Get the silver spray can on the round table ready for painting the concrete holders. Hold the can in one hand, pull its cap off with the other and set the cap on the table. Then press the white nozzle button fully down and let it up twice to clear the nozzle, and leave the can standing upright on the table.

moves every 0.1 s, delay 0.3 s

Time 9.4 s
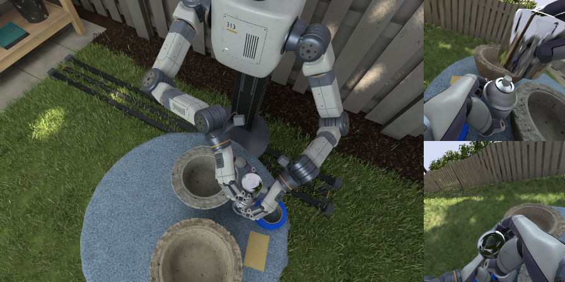C560 R531663306574561473465500406052t516512624i521578625m504580626r487577622l472574609e454664403 L531699306421560516520500598057t516490624i520419625m504417626r488419621l472422609e626697382

R451498497500507500500
R444498496500508500500
R443498496500507500500e477500516
R443498496500507500500
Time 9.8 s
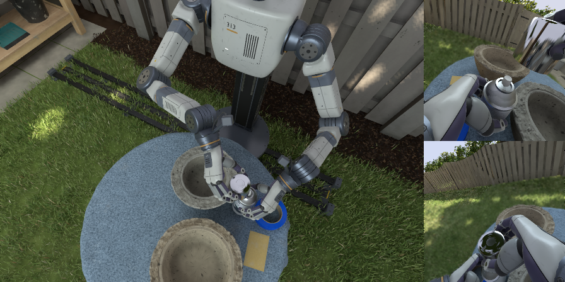C560 R520662305572561468460500408052t516512624i521578625m504580626r487577622l472574609e450664405 L531699306421560516520500598057t516490624i520419625m504417626r488419621l472422609e626697382

R443498496500508500500
R442498496500508500500
R443499496500508500500
R444502496500508500500
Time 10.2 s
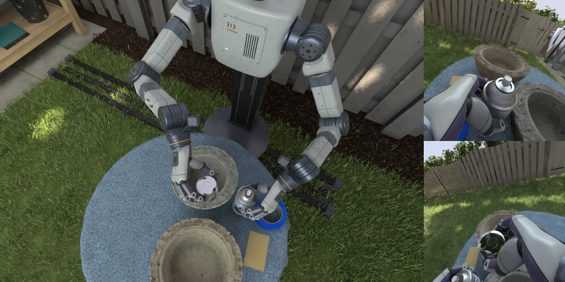C560 R499662304569561462452500412052t516512624i521578625m504580626r487577622l472574609e440664412 L531699306421560516519500598057t515490624i520419625m504417626r488419621l472422609e626697382

R445506496500508500500
R450516496500507500500t498545486
R457527497500506500500 Lt498455488i500521496
R467538498500505500500
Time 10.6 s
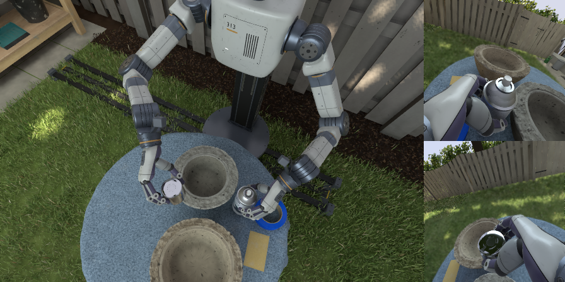C560 R472662302564561453441500419052t516512624i521578625m504580626r487577622l472574609e432662418 L531699306421560516519500598057t515490624i520419625m504417626r488419621l472422609e626697382

R477544498500504500500e503519510
R488548499e506521508
R495548499e508520506
R499549500e509519505
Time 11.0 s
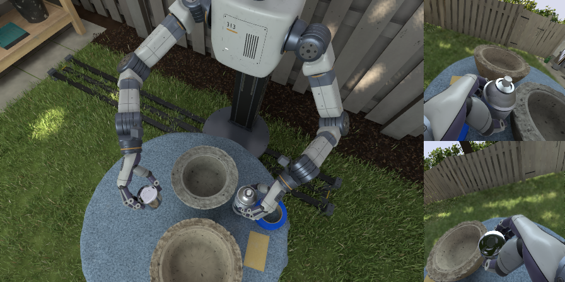C560 R456674300560561448435500424052t514512624i521578625m504580626r487578622l472574609e428664423 L530699307421560516519500598057t515490624i521419625m504417626r488418622l472422609e626697382

R501549500e510518504
R501548500e511517503
R500544500
R500536500
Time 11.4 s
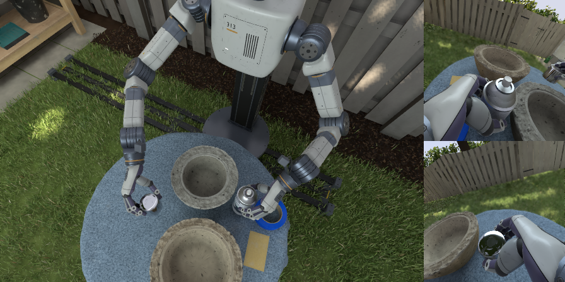C560 R453694300560561448434500425052t514512624i521578625m504580626r487578622l472574609e431673426 L531699307421560516519500598057t514490624i521419625m504417626r488418622l472422609e626697382

R500525500t501545486i499483497r501492499
R500518500 L500500500t500455488
R499514500t500535492i500487498m501483496r501494499
R500508500t500512499i500495500m500493499r500498500
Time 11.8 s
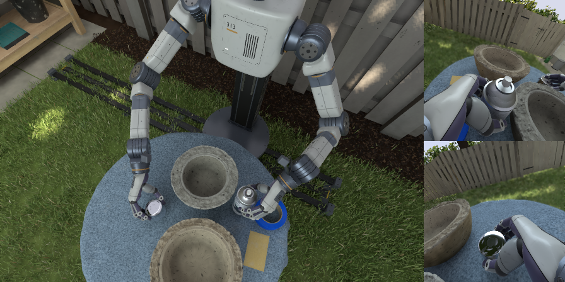C560 R454710300560561448434500425052t514512624i521578625m504580626r487578622l472574609e435678427 L530699307422560516519500598057t514490624i521419625m504417626r488418622l472422609e626697382

Rt500499500i500501500m500501500r500501500l500501500
Rt499497500i500503500m500503500r500503500l500504500
Rt499496500i500505500m500505500r500505500l500506500
Rt500488499i500515499m500514499r500514500l500517499
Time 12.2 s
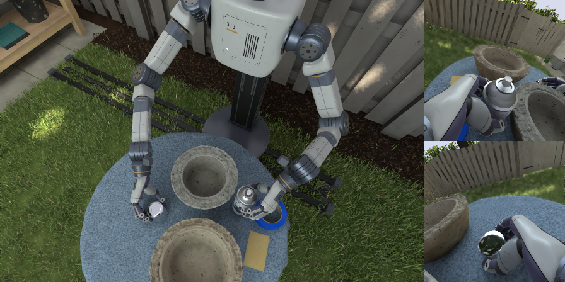C560 R454715300560561448434500425053t514511624i521578626m504581626r488578622l472574609e437680426 L530699307421560516519500598057t515490624i521419625m504417626r488418622l472422609e626697382

Rt501491500i500511500m500510499r500510500
Rt501496500i500506500m500504499
Rt500502500i500499500
Rt500503500
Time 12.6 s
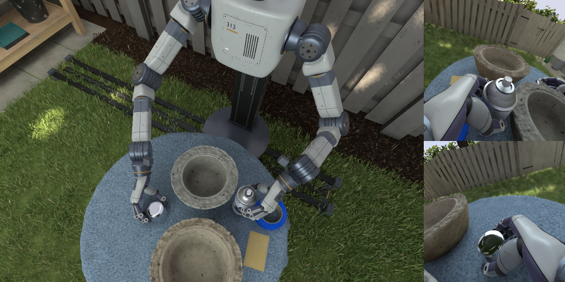C560 R454715300559561448434500425067t514505624i521586626m503588626r488585622l472583610e437680426 L530699307421560516519500598057t515490624i521419625m504417626r488418622l472422609e626697382

hold
Rm501499500
Lt501455488
Rm500499500
R498496501t500499500i500501500m500501500r500501500l500502499
R496487504
R493476507t500498500i500503500m500503500r500503500l500504498
R491466509m500502500
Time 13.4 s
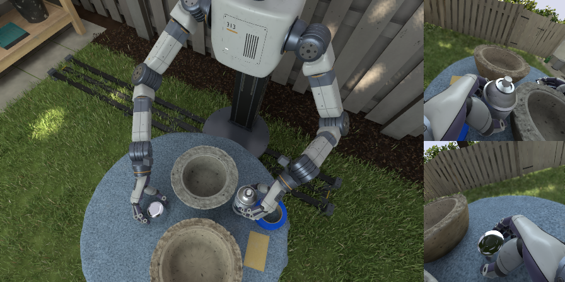C560 R454715300559561448434500425074t515502624i521591625m504591625r488591622l472591608e437680426 L530699307421560516519500598057t515490624i521419625m504417626r488418622l472422609e626697382

R495457508499498501500t500499500i500501500m500501500r500501500l499504499
R503452506498495502500m500499500
R511450504497493502500t500504500i500498500r500497500l499501500
R517450502497491502500t501513501i500494501m500497500
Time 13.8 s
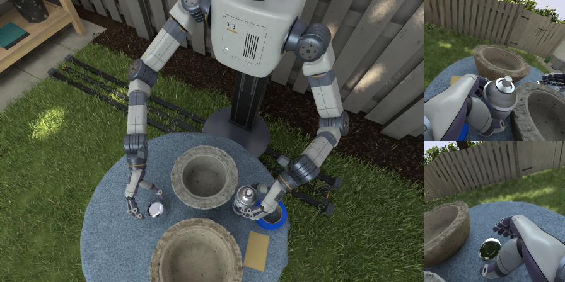C560 R451706303559561448434500425078t515501624i521593625m504593625r487594622l473591608e432678429 L530699307421560516519500598057t515490624i521419625m504417626r488418622l472422609e626697382

R525454501496490502500t500505500i500495500m500495500r500496500l500497501
R533461502495490502500t500504500i500498500m500498500r500496500l500496501
R541469502495489503500t500514499i500492500m500495500r500494500l500495501
R547477503495488503500t500502500i500496500m500495500l500497500e507499489
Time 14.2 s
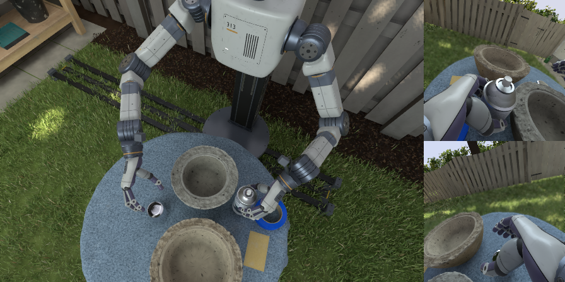C560 R456684305563561451442495419068t515508625i521589626m504591625r488591622l472593608e427670430 L530699307421560516519500598057t515490624i521419625m504417626r488418622l472422609e626697382

R551483503495488503500t500503500m500495500r500496500
R552488503495489503500i500496500m500495500r500495500l499502499
R553491503495489503500t500503500m500495500r500495500l499496498
R553495503495489502500i500496500m500495500r500495500
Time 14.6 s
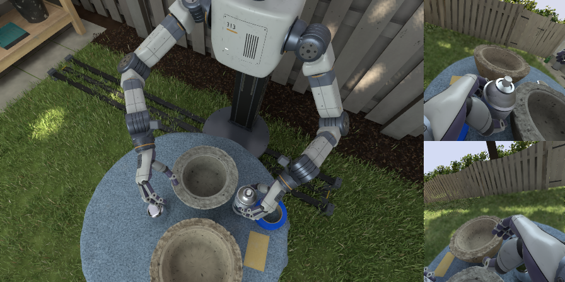C560 R473672306567560457456486411055t515514625i521583626m504585625r488585622l473583611e427667426 L530699307421560516519500598057t515490624i521419625m504417626r488418622l472422609e626697382

R553497503495489502500t500504500i500494500m500493500r500495500l499501499
R554498503495489503500t500504500r500495500l500512499
R552498503495490503500t500509500i500494500m500493500r500495500
R549498503495490502500t500504500i500493500m500495500r500494500
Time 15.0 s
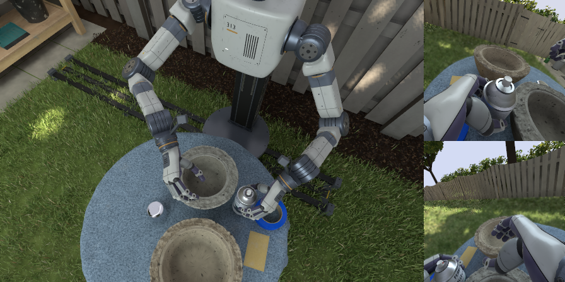C560 R493669307571560463469479407049t515515625i521580626m504580625r488580622l473579610e432668421 L530699307422560516519500598057t515490624i521419625m504417626r488418622l472422609e626697382

R541498503496492502500t500504500i500493500m500495500r500494500
R529499502498494502500t500504500m500495500r500494500
R517499501499497501500t501511498i500494498m500497499
R507499500t500503500i500499500m500497500l500497500
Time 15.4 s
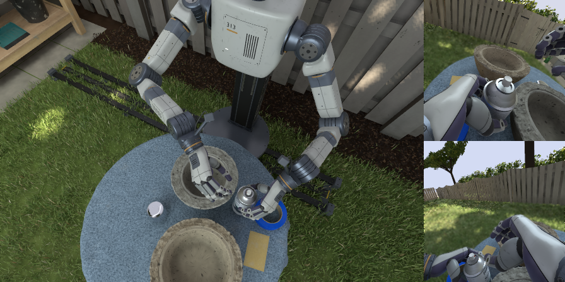C560 R517668309574561470486471405034t515522625i521571626m504572625r488572622l473590609e440668414 L530699307422560516519500598057t515490624i521419625m504417626r488418622l472422609e626697382

Rt500509497i500494498m500497499l500484500
Rt499497500i500501500m500501500l499494501
Ri500502500m499500500l499486499
Rt500495502m500501501l499495500 Lt502455487m500521494
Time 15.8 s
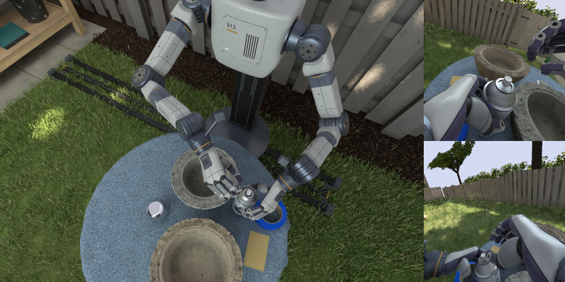C560 R523667309574562472490469405022t516529624i521566625m504567625r488568622l473587610e443668411 L530699307421560516519500598057t515490624i521419625m504417626r488418622l472422609e626697382

Rt514503501i501514502m500505502r500501500l499495500
Rt538522493i503538498m500522505r499512502l498503500
Rt549542477i504560485m500555498r497541499l495513498
Rt536556462i504556475m500568484r496557490l492531490
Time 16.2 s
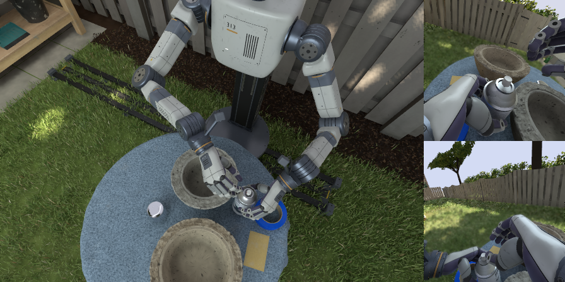C560 R523667309574561472490469405025t515527624i521567625m504567625r488568622l472573610e443668411 L530699307421560516519500598057t515490624i521419625m504417626r488419621l472422609e626697382

Rt503558456i503535478m501558474r496560474l491539481
Rt488539469l493533479
Rt489515489i501507494m500507494r500511492l498513491
Rt498499502i497493507m500490508r500499500l500504497
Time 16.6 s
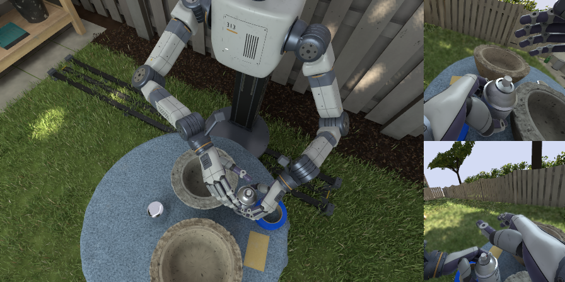C560 R523667309574561472490469405042t568566604i525625613m504620625r485607622l467588608e443668411 L530699307421560516520500598057t515490624i521419625m503417625r488419621l472422609e626697382

Rt498485511i491463524m499452521r501478514l501492506
Rt489472513i491430527m500411500r504429512l505459514
Rt476460507i495422514m502411462r507407478l513428494
Rt469458496i499449502m503447453r506428453l514434467
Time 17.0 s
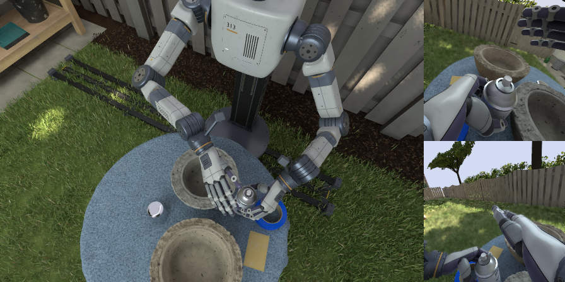C560 R523667309574561472490469405023t559600577i524636606m504642613r483638604l461617591e443668411 L530699307421560516520500598057t515490624i521419625m503417625r488419621l472422609e626697382

Rt476469493i500477497r503472454l505464461
Rt488484496m500497491l505492473
Rt495495498i500497499m500499494r500500492l504500490
R501501500t499498499i500497499m500500495l501500495
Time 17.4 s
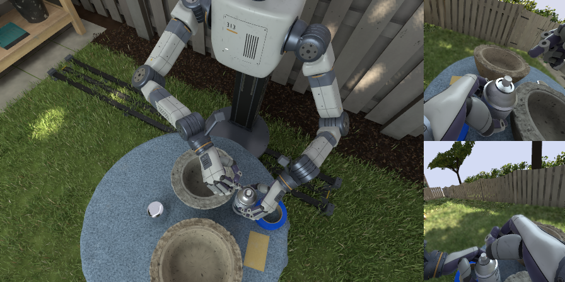C560 R523667309574561472490469405000t532556585i517555627m506544583r490541580l472540577e443668411 L530699307421560516520500598057t515490624i521419625m503417625r488419621l472422609e626697382

R507503498t497498498i501495499
R514506496
R518509495
R517511496 Lt500455487
